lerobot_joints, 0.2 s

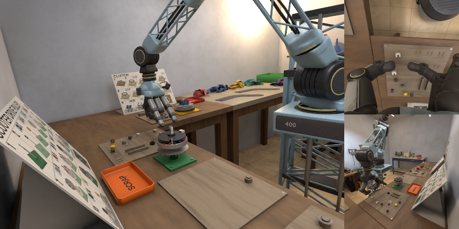R joints 27 34 -39 103 27 53 -158, 424 -538 68, 0 1 -100, 17 99 1, 28, tips 0 -27 158, 30 124 157, 0 24 160, -30 121 160. Torso joints 390. Base. Camera 950 187 321, -64 -73 -26, -73 67 -9
{"j1.pos": 27.1, "j2.pos": 34.5, "j3.pos": -38.9, "j4.pos": 102.6, "j5.pos": 26.6, "j6.pos": 53.0, "j7.pos": -157.8, "grip.pos": 18, "thumb_x.pos": 0.0, "thumb_y.pos": -27.1, "thumb_z.pos": 157.9, "index_x.pos": 30.3, "index_y.pos": 124.4, "index_z.pos": 157.0, "middle_x.pos": 0.0, "middle_y.pos": 24.3, "middle_z.pos": 160.3, "ring_x.pos": -30.3, "ring_y.pos": 121.5, "ring_z.pos": 159.9, "t1.pos": 389.8, "forward.pos": 0.0, "left.pos": 0.0, "turn_left.pos": 0.0}

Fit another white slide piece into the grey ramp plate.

{"j1.pos": 26.6, "j2.pos": 38.3, "j3.pos": -40.7, "j4.pos": 103.2, "j5.pos": 31.4, "j6.pos": 50.4, "j7.pos": -162.1, "grip.pos": 19, "thumb_x.pos": 0.0, "thumb_y.pos": -27.6, "thumb_z.pos": 157.9, "index_x.pos": 30.3, "index_y.pos": 123.7, "index_z.pos": 157.3, "middle_x.pos": 0.0, "middle_y.pos": 23.6, "middle_z.pos": 160.3, "ring_x.pos": -30.3, "ring_y.pos": 125.1, "ring_z.pos": 156.3, "t1.pos": 390.2, "forward.pos": 0.1, "left.pos": 0.0, "turn_left.pos": 0.0}
